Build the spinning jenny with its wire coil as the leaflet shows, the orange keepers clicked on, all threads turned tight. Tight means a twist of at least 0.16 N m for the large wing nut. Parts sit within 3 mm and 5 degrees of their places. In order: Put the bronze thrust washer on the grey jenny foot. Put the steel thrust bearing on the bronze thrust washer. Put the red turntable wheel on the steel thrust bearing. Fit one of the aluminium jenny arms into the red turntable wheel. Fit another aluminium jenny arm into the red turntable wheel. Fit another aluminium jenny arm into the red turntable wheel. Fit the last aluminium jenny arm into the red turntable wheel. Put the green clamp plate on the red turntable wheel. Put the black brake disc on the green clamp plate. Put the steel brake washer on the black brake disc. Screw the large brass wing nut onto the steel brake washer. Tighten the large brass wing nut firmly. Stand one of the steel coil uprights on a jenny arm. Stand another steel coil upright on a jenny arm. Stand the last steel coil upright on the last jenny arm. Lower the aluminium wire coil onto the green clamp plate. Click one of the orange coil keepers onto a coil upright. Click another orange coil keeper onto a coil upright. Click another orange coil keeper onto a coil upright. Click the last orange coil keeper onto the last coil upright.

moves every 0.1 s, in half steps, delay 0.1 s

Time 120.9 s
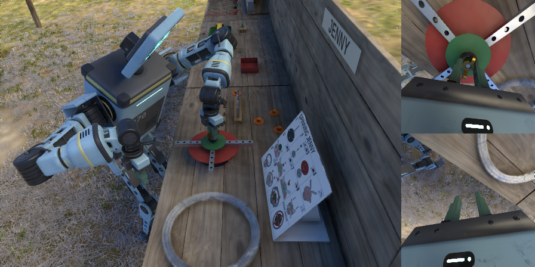C539 R431695431500600500564500423034e357655415 L497713507500600500550500413026e518630576

L499500501500586500500
L499500501500588500500
L500500503499590499500e512522505
L500500503499590499500
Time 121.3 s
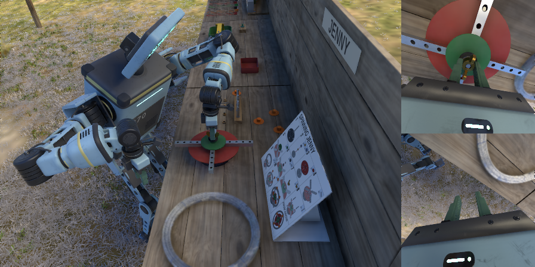C539 R431695431500600500564500423034e357655415 L497713507500600500488500401026e520634577

L500500503500590500500e509518502
L500500503500586500500
L500500503500568500500
L500500503500548500500e503506503
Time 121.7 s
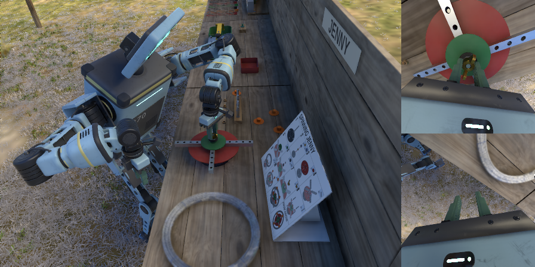C539 R431695431500600500564500423034e357655415 L497713507500600500430500428026e522638578

L500500503500538500500
L500500503500536500500
L500500503500536500500
L500500503500536500500
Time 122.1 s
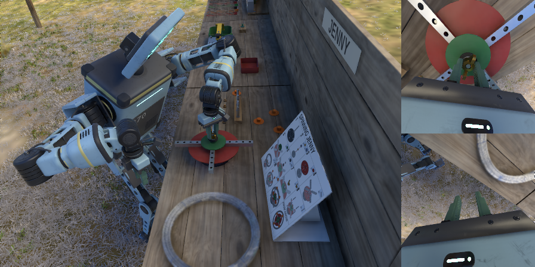C539 R431695431500600500564500423034e357655415 L497713507500600500412500452026e523640578

L500500503500536500500
L500500503500536500500e500500500
L500500503500536500500
L500500503500534500500
